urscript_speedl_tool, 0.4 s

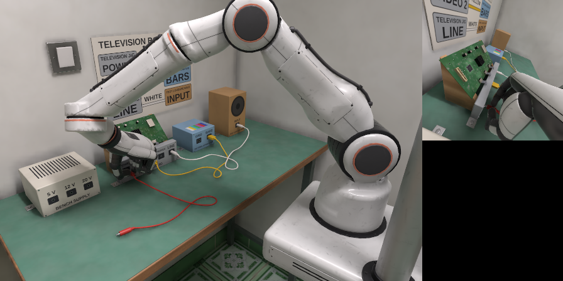R -245 472 789, -17 97 19, 73 0 68, 0, tips 24 53 155, 26 79 157, 10 64 90, -14 60 81, -31 59 73. Base. Camera 508, 0 41 91, 100 0 0

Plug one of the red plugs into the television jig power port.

speedl(in_tool([0.010, -0.001, 0.004, 0.00, 0.00, 0.00]), a=5)
rq_move(255)
set_thumb([0.002, 0.003, -0.002])
set_index([0.000, -0.005, -0.002])
set_middle([0.000, 0.000, 0.000])
set_ring([0.000, 0.000, 0.000])
set_little([-0.001, 0.003, -0.002])
set_base([0.000, 0.000, 0.000])
